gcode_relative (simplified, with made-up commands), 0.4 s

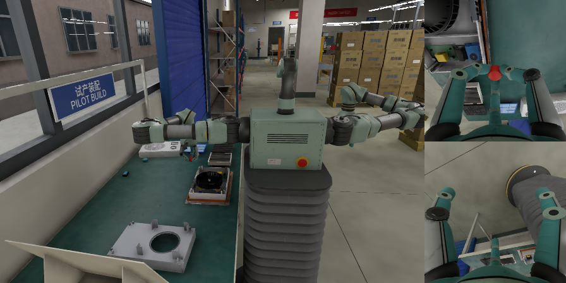R 325 -342 1044, 1 0 -100, -63 78 0, 142, tips 0 -82 147, 71 41 146, -71 41 146. L 259 449 943, 8 1 -100, -46 89 -3, 21, tips 0 17 146, 16 -10 146, -16 -10 146. Base. Camera -1015 155 1545, 92 13 -36, 12 -99 -3

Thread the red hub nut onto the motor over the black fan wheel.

T2 G91 G1 X43.6 Y-97.9 Z-0.1 A0.3 B-0.2 C-19.0 S6.0
